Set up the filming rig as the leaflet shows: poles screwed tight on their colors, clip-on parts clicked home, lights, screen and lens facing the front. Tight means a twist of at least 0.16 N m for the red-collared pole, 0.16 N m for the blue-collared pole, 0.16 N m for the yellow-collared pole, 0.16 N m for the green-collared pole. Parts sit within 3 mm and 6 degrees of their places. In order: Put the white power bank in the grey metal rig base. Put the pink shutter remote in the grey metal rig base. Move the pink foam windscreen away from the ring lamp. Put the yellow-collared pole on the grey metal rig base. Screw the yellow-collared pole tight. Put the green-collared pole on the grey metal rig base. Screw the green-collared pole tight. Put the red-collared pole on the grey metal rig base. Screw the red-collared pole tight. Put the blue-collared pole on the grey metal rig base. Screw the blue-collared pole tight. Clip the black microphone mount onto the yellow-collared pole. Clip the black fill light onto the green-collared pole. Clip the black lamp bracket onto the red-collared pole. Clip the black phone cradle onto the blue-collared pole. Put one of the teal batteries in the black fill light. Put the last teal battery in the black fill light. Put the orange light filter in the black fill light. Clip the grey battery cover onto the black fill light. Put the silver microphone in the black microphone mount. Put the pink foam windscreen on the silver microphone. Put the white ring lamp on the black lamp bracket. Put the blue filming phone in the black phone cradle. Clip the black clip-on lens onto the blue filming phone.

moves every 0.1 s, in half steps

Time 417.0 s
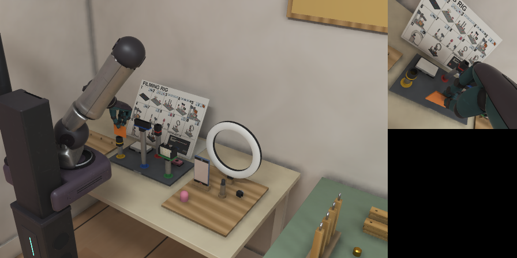C528 R427696631501600501561498579000t515537624i524549625m507550626r490543556l478542551e451592550

R620458463502506499500e504520359
R620460463502506499500e502528368
R620464463502506499500
R622472462502506499500i499496498
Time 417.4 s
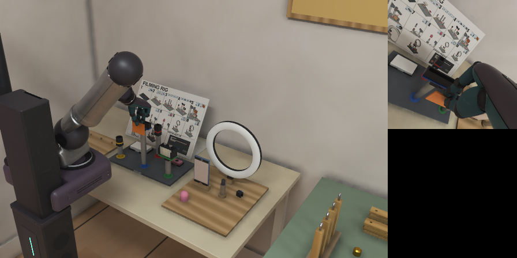C528 R448690625501600502564498577000t515537624i524549625m507550626r490543556l478542551e452597527

R619482464
R614494464502504499500
R599512469
R584530475499504498500
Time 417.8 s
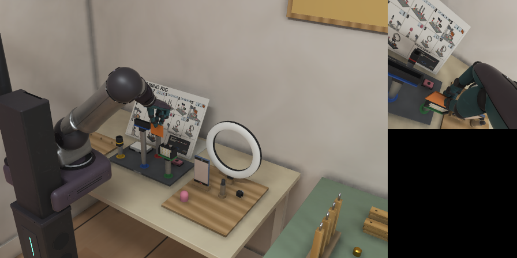C528 R467689619501600503565497576000t515537624i524548625m507550626r490543556l478542551e452604514

R561544482499502498500
R539550489
R519546493
R507538496
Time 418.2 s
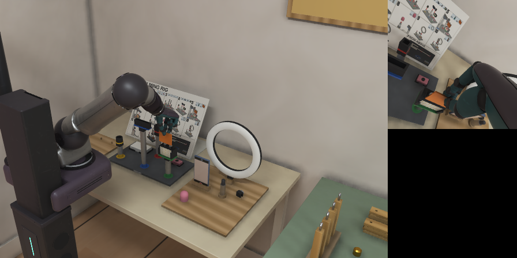C528 R474697617502600502566497575000t515537624i524548625m507550626r490543556l478542551e456608513

R499522498
R497510499t504520493i499497499m498490495
hold
hold
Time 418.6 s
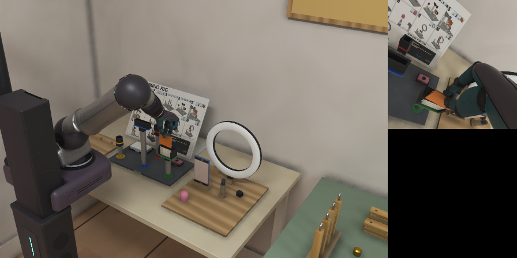C528 R474700617502600503566497575000t516538624i524550626m507551626r490543556l478542551e458609514

hold
hold
hold
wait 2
R497504499499498494500
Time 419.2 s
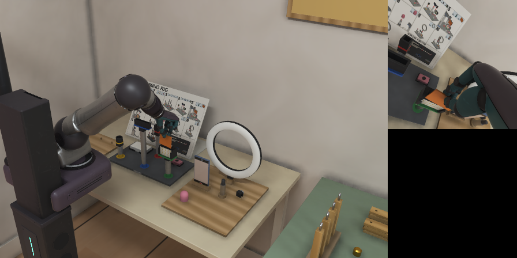C528 R474700617502600502566497575000t516538624i524550626m507551626r490543556l478542551e458609514

R495508498498494488500
R492510497498490483500
R489510497497488481500
R489512497499488480500
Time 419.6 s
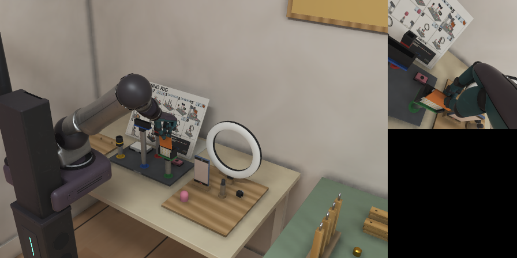C528 R474701617512599501561492579000t516538624i524550626m507551626r490543556l478542551e459609515

R489512497497490481500
R492516497498494488500
R496520500499496494500
R502516504
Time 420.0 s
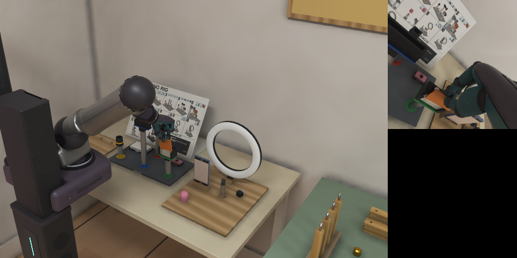C528 R473704616518598501557488581000t516538624i524551626m507551626r490543556l478542551e461611516

R504508507
R502502508
R495500507e510508506
R490500507
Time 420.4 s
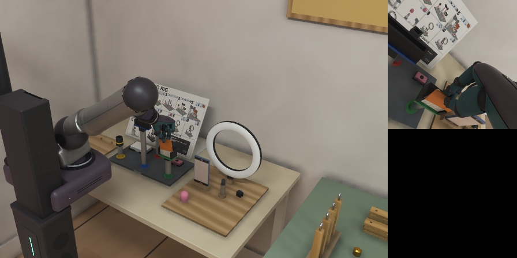C528 R473705618518598501557488582000t516538624i524550626m507551626r490543556l478542551e463613517

R489500505
R493502504502500504500
R500502500504500507500
R505502497505500511500
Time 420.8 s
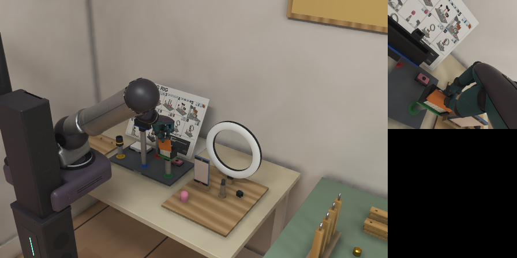C528 R472706618516599502557489581000t516538624i524550626m507551626r490543556l478542551e464614518

R506504495506500512500
R506506495506500512500
R506508495506502512500
R506508495506502512500
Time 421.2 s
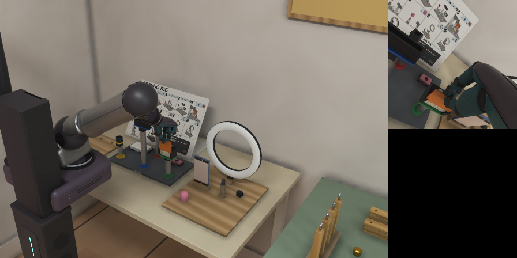C528 R473707618509599506558490581000t516538624i524550626m507551626r490543556l478542551e463615514

R505508493506500512500
hold
R503502496502500504500
hold
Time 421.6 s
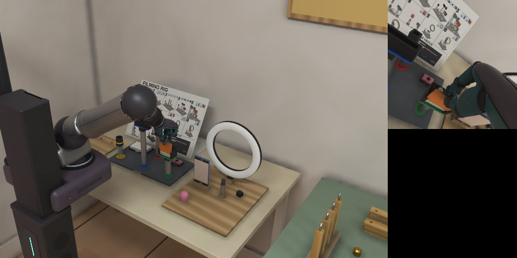C528 R474708617504600508558491581000t516538624i524551626m507551626r490543556l478542551e462616512

hold
hold
R498506501e509512500
R498514501e514520502
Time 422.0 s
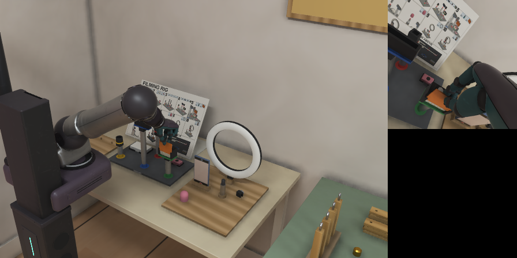C528 R474708617504600508559491581000t516538624i524551626m508551626r490543556l478542551e463616512

R498520501t502519493m498489494e517524502
R500520500e516522501
R499514498e510518502
Re504510500
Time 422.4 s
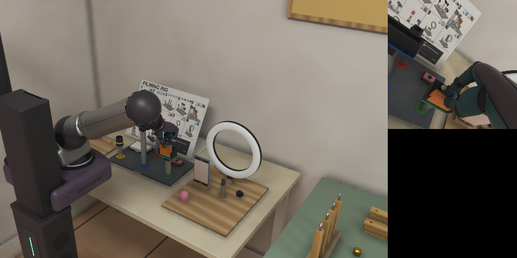C528 R474711617504600508559491581000t516538624i524550626m509550626r490543556l478542551e465620512

R498502501
hold
hold
hold
Rt501510497i499498499m498494497
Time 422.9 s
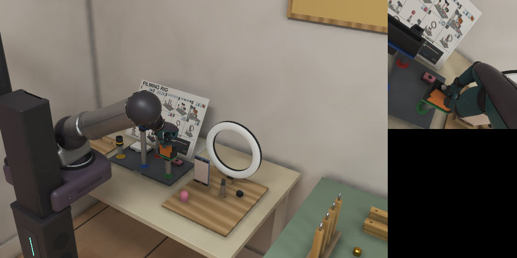C528 R474712617504600508559491581000t516538624i524550626m509550626r490543556l478542551e465620512

Rt500501500i500501500m500499500
Rt500498500i500502501m500502500
Rt500497500i501507502m501505500
Rt500491499i501514500m501515499r500499502l500499501
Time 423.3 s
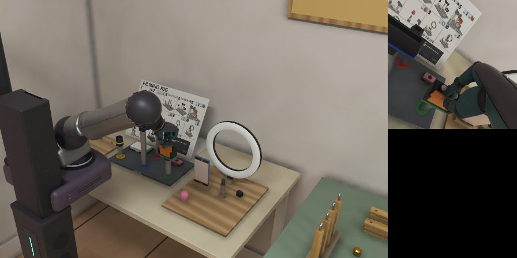C528 R474712617504600508559491581002t516534625i524551626m509552626r490543556l478542551e465620512

Rt500491499i500512498m499516499r500497503l501497503
Rt500495500i501518499r500498506l501498505
Rt500502500i500516499m496506500r500499504l500499503
R502498499t500504500i500514501m497502500r500500503l500500502
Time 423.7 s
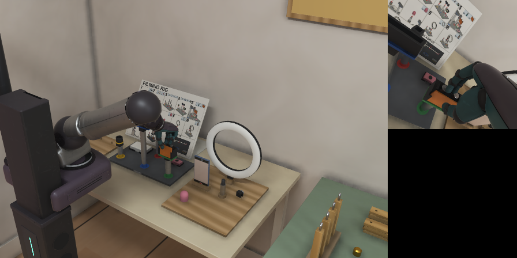C528 R474711617504600508558491581022t516528624i523561622m508568625r490540561l479539555e465620512

R502494499i500510501m497499500r500500502l500500502
R500488500i500500502m499496500r500500502
R497480499i500494502m500495500r500500502
R497476499i500492501m501496500r500500502l501500502e484476499
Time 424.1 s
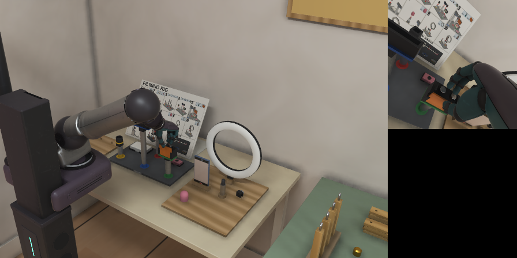C528 R474710617504600508559491581021t515531624i523568625m505565625r490540564l478539557e464618512

R499476498r500500502e482476500
R499478498i500497500m501499500e484480499
R500484500l500500501e487484500
R500488500e491488500
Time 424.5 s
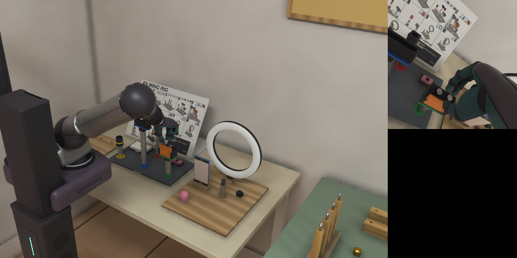C528 R474706617504600508559491581017t516531624i523562625m506563625r490540566l479539559e461614512

Re496494500
R497496499
hold
hold
hold
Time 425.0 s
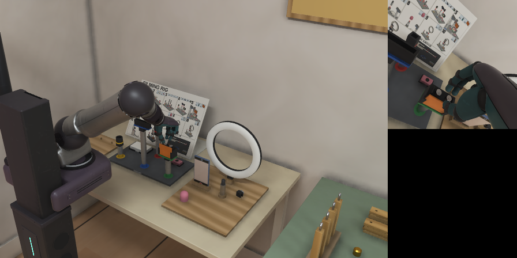C528 R474705617504600508559491581017t516531624i523562625m506563625r490540566l479539559e461614512

R498482501t499493500i500507500m500507500
R493462504t499481500i500519500m500519500e471464501
R480440510498498501500t500471500i500529500m500529500e458448506
R464430518498496501500t500471500i500529500m500528500
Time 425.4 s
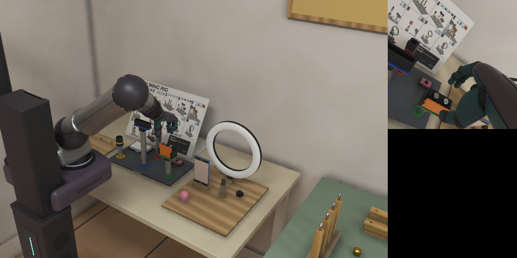C528 R472699618504600507558492581063t515508625i523586626m506586625r490540566l479539559e457609512

R440432533498492501500i500518500
R417442545498490501500
R398460555498486501500
R392476560498484501500
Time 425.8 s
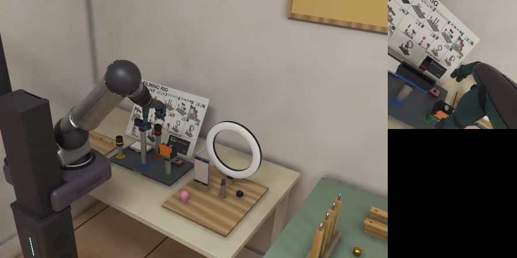C528 R458689626503600507553493584089t515494624i523599626m506598625r490540566l479539559e451600518

R388490562498482501500
R388500562498480501500e517482590
R388508562498480501500e519488598
R390514561498478501500
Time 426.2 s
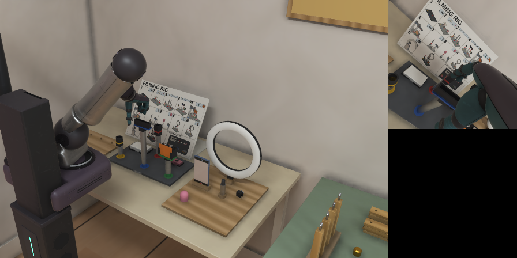C528 R439690637502600505543494590089t515494624i523599626m506598625r490540566l479539559e453596533

R392518560498478501500
R392518560498478501500
R393518559498478501500
R392518560498478501500e505514619
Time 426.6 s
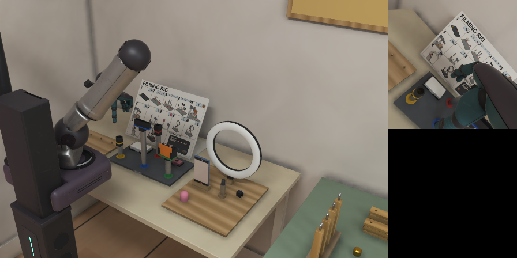C528 R421693648501600504531496595089t515494624i523599626m506598625r490540566l479539559e455595553

R392522558498478501500e502522623
R392524558498478501500e497528625
R392528558497478499500e490532624
R392532558498478501500
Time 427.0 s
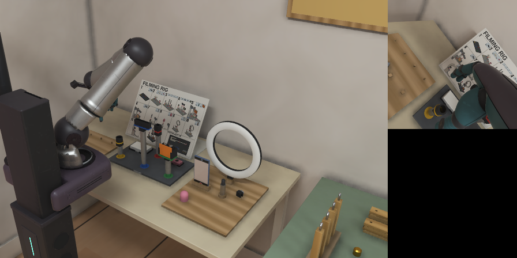C528 R402697659501600502518498598089t515494624i523599626m506598625r490540566l479539559e455600574

R394538557498480501500
R396544556498480501500
R398552555497482499500e465558619
R401558553497482499500e460566615
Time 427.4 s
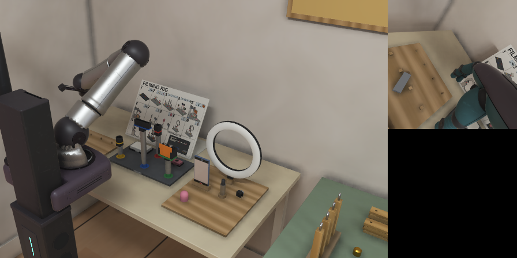C528 R384706669500600500506500600089t515494624i523599626m506598625r490540566l479539559e450608595

R407568550500486500500e457574610
R412578548500486500500
R422590540500490500500
R434596534500492500500
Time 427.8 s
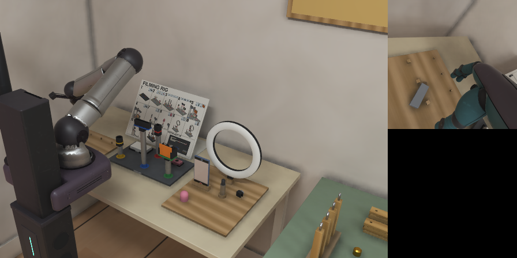C528 R371718677500600499499501600089t515494624i523599626m506598625r490540566l479539559e441621614

R451596523500494500500e461580565
R465590516503496501500e472576550
R478580509e482568539
R487568505503498501500e488558529
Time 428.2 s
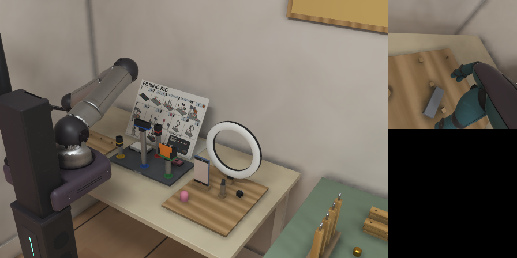C528 R363735681500600500496500600089t515494624i523599626m506598625r490540566l479539559e436634624

R494554501
R497542499
R499524498500500500500
R499512498
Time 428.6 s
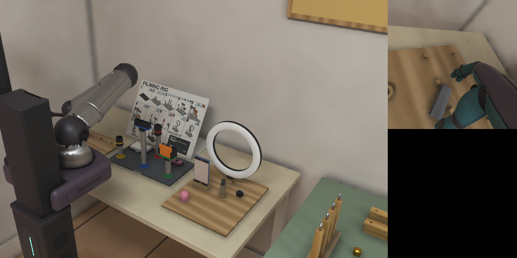C528 R363742681500600500496500600089t515494624i523599626m506598625r490540566l479539559e434640626

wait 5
R501496497
hold
hold
hold
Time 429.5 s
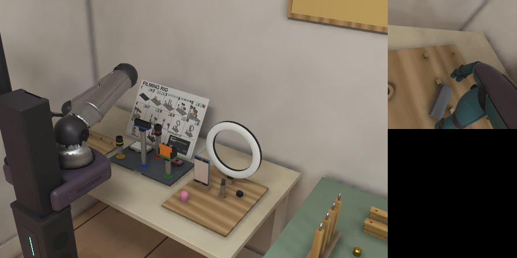C528 R363743681500600500496500600089t515494624i523599626m506598625r490540566l479539559e434640627

R503508496
R503520496501500502500
R503530496
R503532496
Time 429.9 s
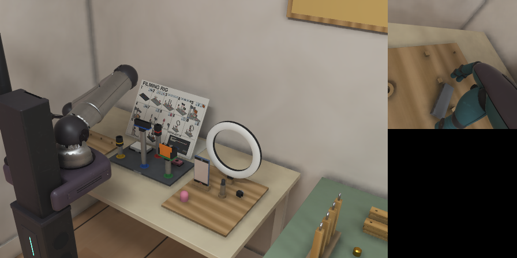C528 R363745681500600500496500600089t515494624i523599626m506598625r490540566l479539559e434642627

R501528497
R501522497
R501514497
R501506497
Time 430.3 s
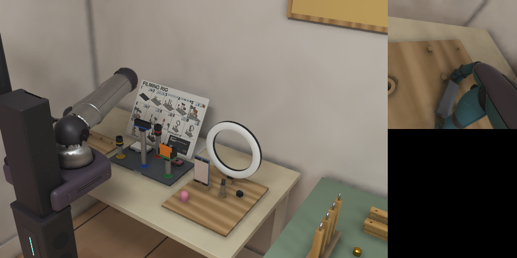C528 R363750681500600500496500600089t515494624i523599626m506598625r490540566l479539559e434645628

hold
Rt500505500i500496500m500495500
hold
Rt500504500i500496500m500495500
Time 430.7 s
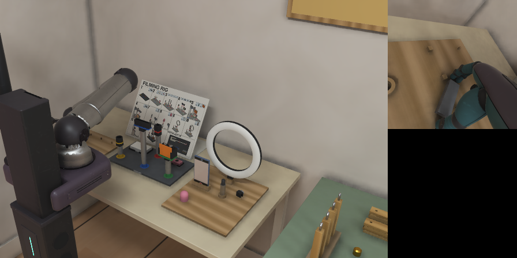C528 R363750681500600500496500600084t515497625i523596626m506596625r490540566l479539559e434646628

Rt500504500i500497500m500495500
Rt500504500i500496500m500495500
Rt500504500m500495500
Rt500504500i500497500m500495500
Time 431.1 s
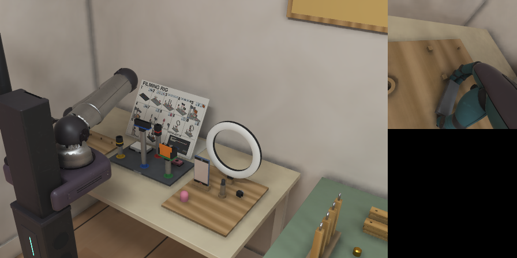C528 R363750681500600500496500600072t515503624i523591626m506589625r490540566l479539559e434646628

Rt500504500i500497500m500495500
Rt500504500i500496500m500495500
Rt500499500m500501500
Ri500496500m500501500
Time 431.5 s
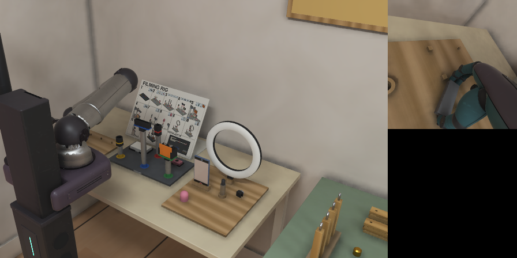C528 R363750681500600500496500600068t515504624i523587626m506587625r490540566l479539559e434646628

hold
Rt500502500i500501500m500499500
Rt501514500i500497500m500494499r500500499l500500499
Rt501525499i500491500m500489499r500500497l501500497
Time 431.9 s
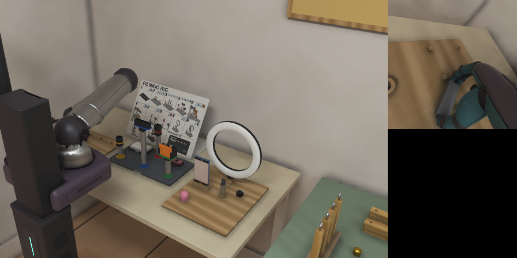C528 R363750681500600500496500600067t515505624i523587626m506587625r490540565l479539559e434646628

Rt501530497i499485499m500485498
Rr500500497l501501497
R501494497t502529496i499484499m499484497r500500497l501500498
R501488497l500500498
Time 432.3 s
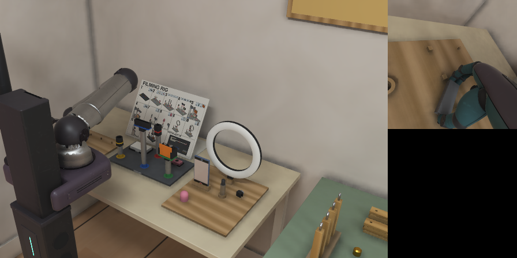C528 R363750681500600500496500600064t515507625i524586626m506586625r490540562l479540555e434646628

R502480499r500500497l500500498e503492496
R500472500e508486494
R499468498r500501497l500501498
R499466498
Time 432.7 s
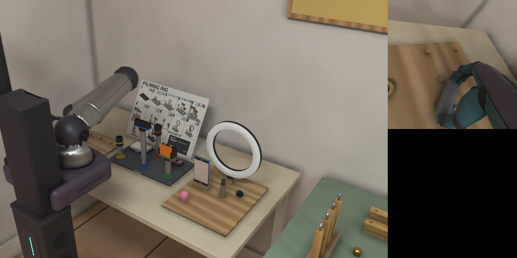C528 R363746681500600500496500600064t515507625i524586626m506586625r490540559l479540553e435643627

R501470497
R501474497r500501499l500501499
hold
hold
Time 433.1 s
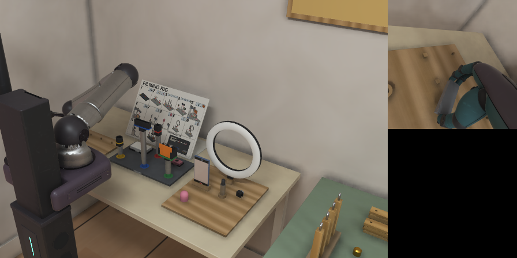C528 R363742681500600500496500600064t515507625i524586626m506586625r490541557l478541552e435640626

R499496498t501529496r499501499l500501499
hold
hold
R501480497
R504460495
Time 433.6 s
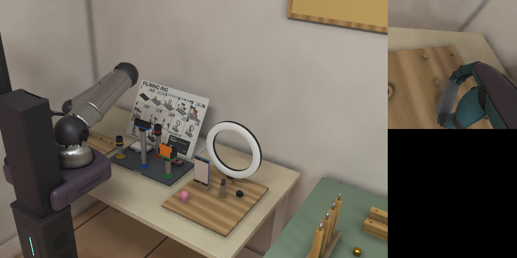C528 R363740681500600500496500600064t515507625i524586626m506586625r490542556l478542551e435639626

R510434493504498500500
R518418486510496502500e526444464
R532404479515494503500e547438447
R546394472518492504500e558430430
